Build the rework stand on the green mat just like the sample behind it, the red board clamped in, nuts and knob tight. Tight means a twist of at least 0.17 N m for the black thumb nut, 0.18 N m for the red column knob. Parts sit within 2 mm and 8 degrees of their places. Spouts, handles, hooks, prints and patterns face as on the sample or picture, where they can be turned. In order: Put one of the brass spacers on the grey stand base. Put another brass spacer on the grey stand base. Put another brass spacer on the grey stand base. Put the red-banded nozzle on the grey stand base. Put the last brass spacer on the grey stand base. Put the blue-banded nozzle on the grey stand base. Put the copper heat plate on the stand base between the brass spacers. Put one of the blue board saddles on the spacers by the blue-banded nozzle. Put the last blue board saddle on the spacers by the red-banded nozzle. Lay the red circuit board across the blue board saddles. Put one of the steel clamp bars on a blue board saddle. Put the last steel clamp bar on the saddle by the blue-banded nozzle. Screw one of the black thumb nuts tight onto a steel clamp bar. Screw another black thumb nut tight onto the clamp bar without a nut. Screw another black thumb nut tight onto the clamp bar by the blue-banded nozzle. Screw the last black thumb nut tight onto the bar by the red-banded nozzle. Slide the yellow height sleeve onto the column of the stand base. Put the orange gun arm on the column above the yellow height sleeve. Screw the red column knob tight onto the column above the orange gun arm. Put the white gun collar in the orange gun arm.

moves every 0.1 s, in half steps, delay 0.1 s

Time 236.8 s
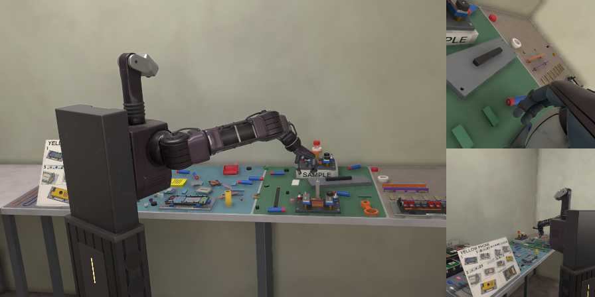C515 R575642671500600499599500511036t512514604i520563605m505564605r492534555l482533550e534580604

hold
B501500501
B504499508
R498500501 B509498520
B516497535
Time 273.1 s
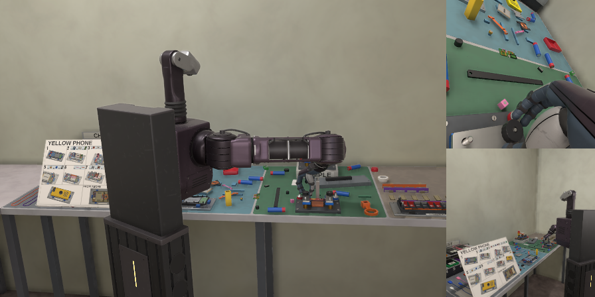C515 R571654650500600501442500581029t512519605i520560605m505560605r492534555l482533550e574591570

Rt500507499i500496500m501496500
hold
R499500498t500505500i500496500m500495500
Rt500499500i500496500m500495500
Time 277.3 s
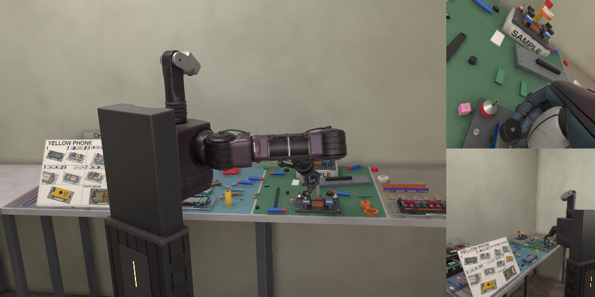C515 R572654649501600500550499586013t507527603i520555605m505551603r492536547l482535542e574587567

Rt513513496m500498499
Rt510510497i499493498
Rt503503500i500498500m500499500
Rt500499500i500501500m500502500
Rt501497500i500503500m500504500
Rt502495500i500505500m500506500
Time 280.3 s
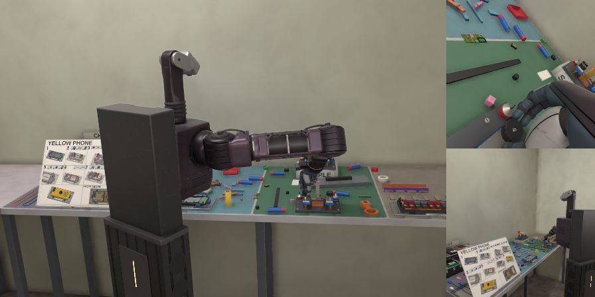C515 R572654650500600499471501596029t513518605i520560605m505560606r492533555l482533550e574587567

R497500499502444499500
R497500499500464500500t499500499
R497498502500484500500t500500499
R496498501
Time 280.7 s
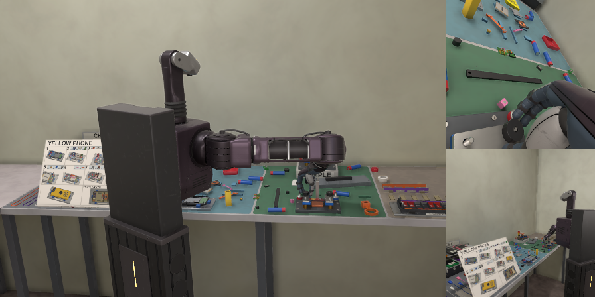C515 R572654650500600500442500582029t512519605i520560605m505560606r492533555l482533550e574591570

R497498499500500500500t501500500
Rt501505500i500496500m500494499
hold
Rt500505500m500495500
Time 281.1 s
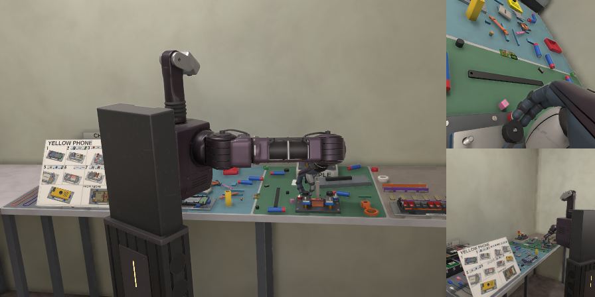C515 R571654650500600500442500581024t513521604i520558605m505557605r492533555l482533550e574592570

Rt500504500i500497500m500496500
Rt500499500i500496500
R497500499500504500500t500503499i500500501m500499499
R497500499500508500500t501510497i499498499m500496498r500500499l500500499
R499500498500514500500t502517495i499495498m500494497r500500497l501500498
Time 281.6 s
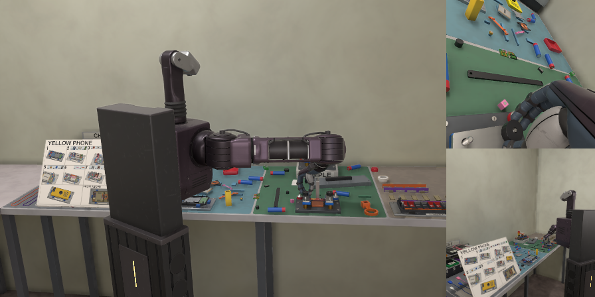C515 R571654650500600500443500582020t513522604i520556606m505554605r492533555l482533550e574591570

R497500499500518500500t502518494i499492497m500492497e502486492
R497498499499520498500l501500498
R497498499499518498500r500500498l500500498
Rt505516495m499492497r500500498
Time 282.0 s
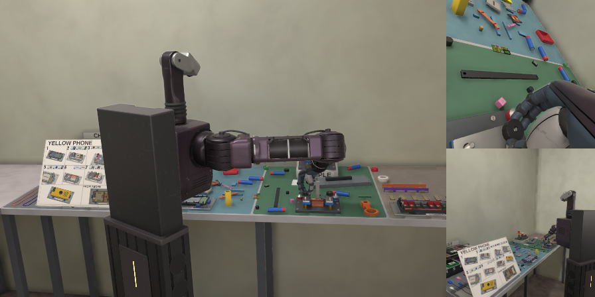C515 R571654650500600499454501589017t510525604i520556605m505554605r492533553l483533547e574589568

R497498499502504499500r500500498l500500498
hold
Rr500500498l500501498
hold
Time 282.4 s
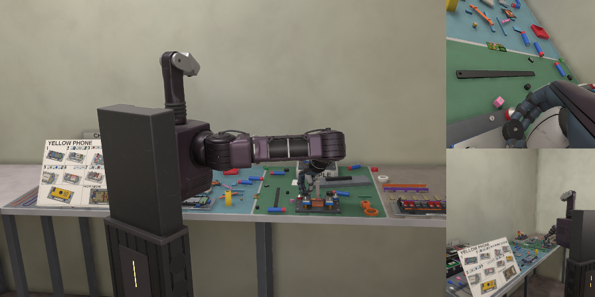C515 R571654649501600500457500590017t511525604i520556605m505553605r492533549l482534544e574588568

hold
R497498502t506516495r500501499l500501499
R497496502
hold
Ri498492498r500501499
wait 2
R498498501500516500500
R498498501500532500500r499501499
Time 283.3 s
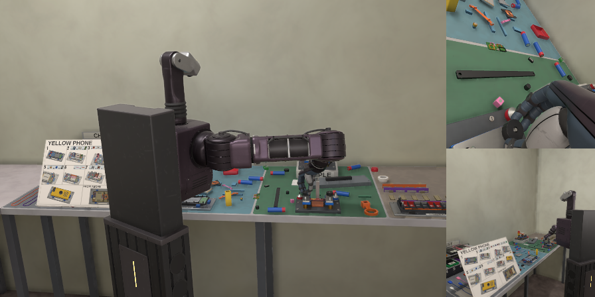C515 R571654650500600500460500592017t512524604i520555605m505553605r492535548l482535543e574588568

R498498501500540500500
R498498501500538500500
R497498499500538500500
R494498499500538500500t506517495m500496499e499486496
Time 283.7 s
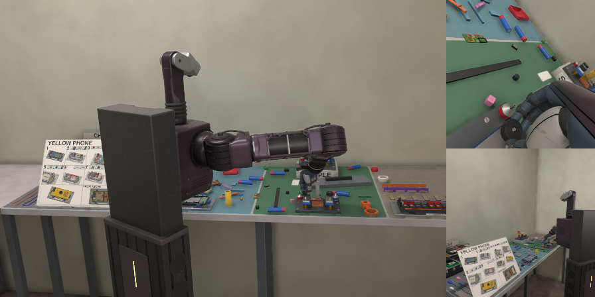C515 R572654650500600500487500599016t511525604i519555605m504551604r491536547l482535543e574583566

R494498499500540500500
R497498499500538500500
R497498499500524500500t510517495
hold
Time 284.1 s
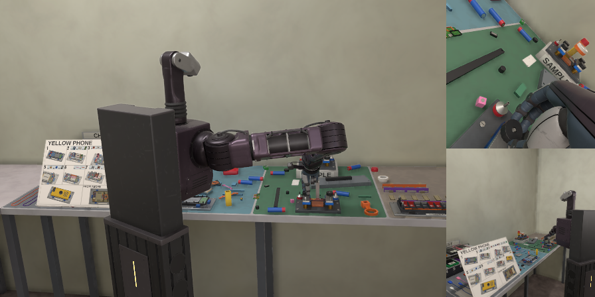C515 R572654649500600500510500599015t509526604i519555605m504551604r491536547l482535543e574582566

hold
hold
R491498501499516498500t511514495i499491497m500498499
R490498500499530498500
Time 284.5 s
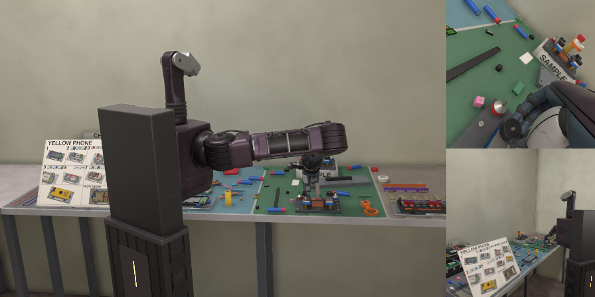C515 R572654649500600500515500599014t509526604i519555605m504550604r491536547l482535543e574583566

R491498501500538500500
R491498501500538500500
R491498501500538500500t512515495
R492498503500536500500
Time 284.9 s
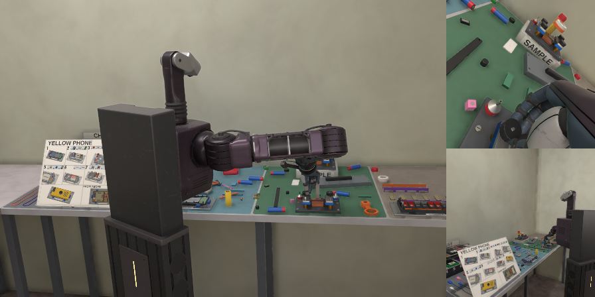C515 R572654649500600500541500591013t508527603i520555605m504550604r491536547l482535543e574585566

R491498504500524500500
hold
R491498504500502500500
hold
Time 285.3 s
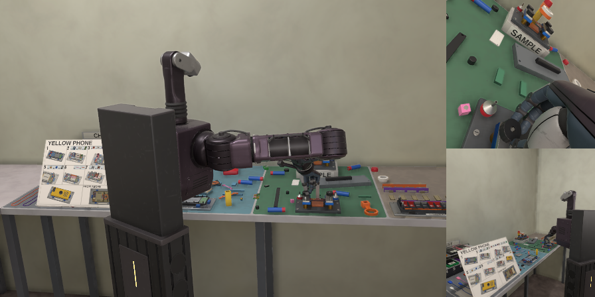C515 R572654649500600500551500586012t507527603i520555604m504549604r491536547l482535543e574586567

Rt510511497i499493498
Rt504504500i500498500m500499500
Rt500499500i500501500m500501500
Rt501497500i500503500m500504500
Rt503495500i500506500m500505500
Rt507490501i500508501m500513501r500500503l500500501
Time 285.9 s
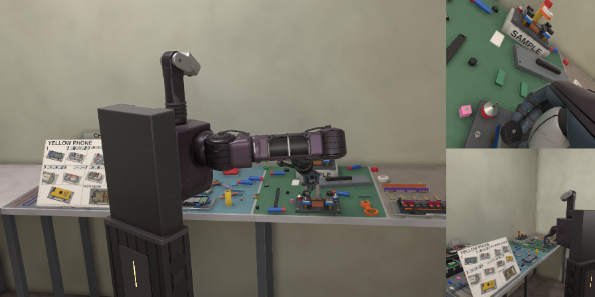C515 R571654650500600500551500586018t504523603i520557605m504552604r491536547l482535543e574586567

Rt508490501i500505501m501513501r500499503l500498505
Rt506493501m501509501r500498506l500499503
Rt502498500i500501500m501502500r500500503
R499498498t500501500m500499500r500500503l500500501
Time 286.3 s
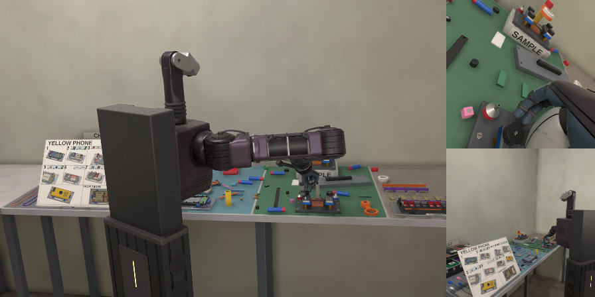C515 R571654650500600500550500586038t513514604i520563606m505565605r491534552l481534547e574587567

hold
Rr500500502
Rl501500501
Rr500500501l501500501
Rl500500501
R497494499r500499501l500500501
R497486499l500500501
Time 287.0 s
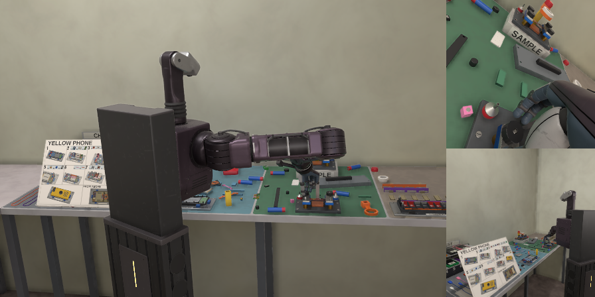C515 R571654649500600500551500586036t512515604i520563605m505564605r491534555l482533549e574586567

R491468501500490500500
R481454501500478500500e498470487
R453462503500460500500e499472491
R424478506500442500500e498478501
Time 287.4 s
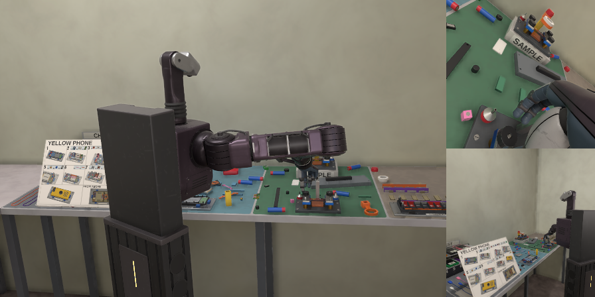C515 R569647650500600500541500591036t512515604i520563605m505564605r491534556l482533549e574582565

R408488508500432500500e498480511
R405492507500430500500
R407492506500432500500
R407494506500432500500
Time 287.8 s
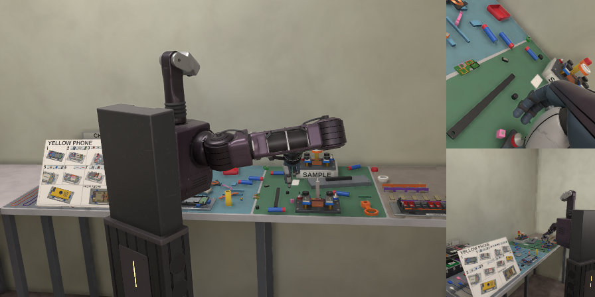C515 R550645651501600500494500600036t512515604i520563605m505564605r491534556l482533549e574578569

R405494507498430501500
R405494507498430501500
R408494508500430500500
R410494506500430500500
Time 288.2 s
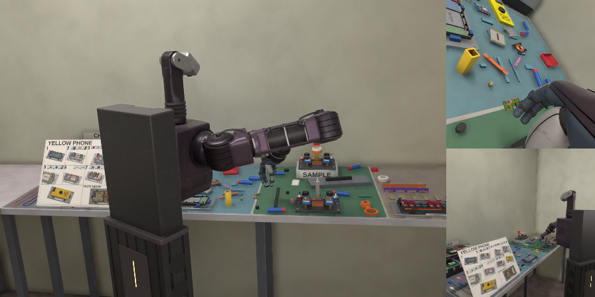C515 R531643652501600500446500584036t512515604i520563605m505564605r491534556l482533549e572576579

R412494507500432500500
R412494507498432501500e483520567
R412494507499430503500e478524571
R412494507501430502500e470520576
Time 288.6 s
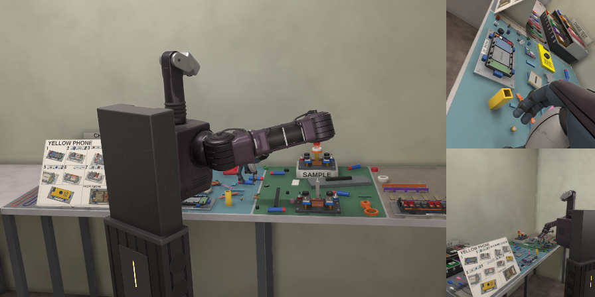C515 R513642653500600500412501548036t512515604i520563605m505564605r491534556l482533549e568580594

R414496506500430500500
R413496504500430500500
R414506506500432500500
R419516505500432500500
